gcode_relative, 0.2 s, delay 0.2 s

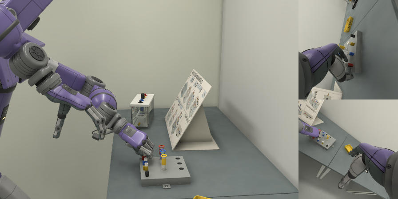R 362 -323 240, 0 0 -100, 100 0 0, 96, tips 15 -12 123, 21 106 124, 4 106 125, -13 107 122. L 551 -52 36, 51 22 -83, -58 80 -14, 10, tips 17 -29 106, 18 -65 107, 6 -43 75, -10 -40 66. Base. Camera 504 -1114 537, 5 96 -26, 100 -6 -2

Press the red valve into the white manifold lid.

T2 G91 G1 X0.0 Y0.2 Z-1.1 A0.0 B0.0 C0.0 S10.2
